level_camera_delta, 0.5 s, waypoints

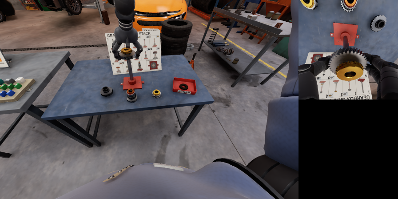R -132 299 590, -16 93 33, -98 -11 -16, 87, tips 0 -57 177, 15 51 178, -15 54 178. Base. Camera 526, 0 77 63, 100 0 0

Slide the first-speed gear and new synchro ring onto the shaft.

R500621500500500500485t500526497i500478497m500475497 B500500500
